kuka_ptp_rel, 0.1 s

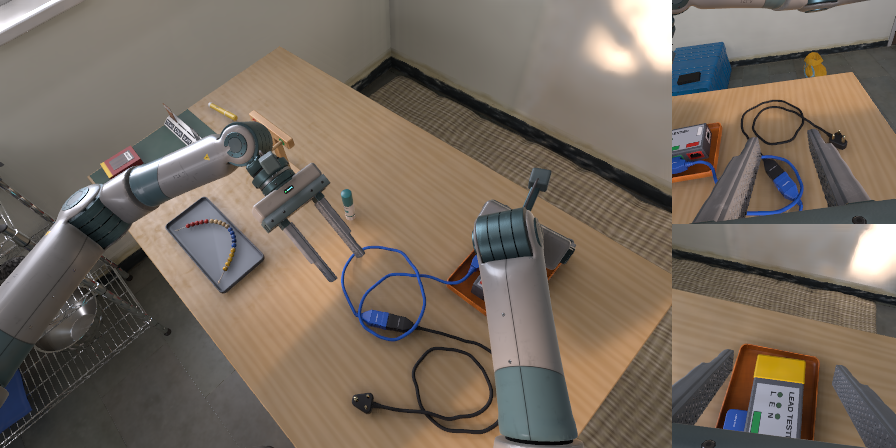R joints 83 27 -68 66 -131 73 41, 922 -250 913, 65 -5 -76, -8 -100 0, 110. L joints 80 28 -65 81 -57 71 -52, 656 -24 973, -17 -83 -52, -98 18 3, 53. Torso joints 557. Camera 451 -275 1588, 35 42 -84, 60 -79 -14

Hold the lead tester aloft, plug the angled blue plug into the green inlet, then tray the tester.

END
